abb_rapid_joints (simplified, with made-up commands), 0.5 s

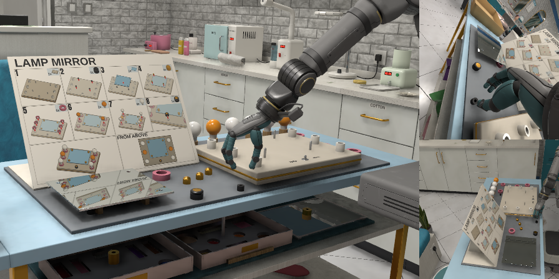R joints -28 23 31 114 -50 13 44, 316 400 912, -1 0 -100, 57 82 -1, 27, tips 12 20 105, 20 59 105, 5 59 105. Torso joints 538. Base. Camera -532 1096 1234, 79 -56 -24, -57 -82 4
MoveAbsJ [-28.3,23.1,30.7,113.8,-49.6,13.3,43.7], v10, fine, tool0;
g_MoveTo 27.0;
Set_thumb [12.5,19.7,104.9];
Set_index [20.1,59.3,105.4];
Set_middle [5.4,59.3,105.4];
Set_torso [538.2];
Set_base [0.0,0.0,0.0];

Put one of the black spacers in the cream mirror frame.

MoveAbsJ [-31.3,23.7,27.1,114.2,-52.3,11.5,46.6], v30, fine, tool0;
g_MoveTo 27.2;
Set_thumb [12.3,19.6,104.9];
Set_index [20.3,59.5,105.7];
Set_middle [5.4,59.5,105.5];
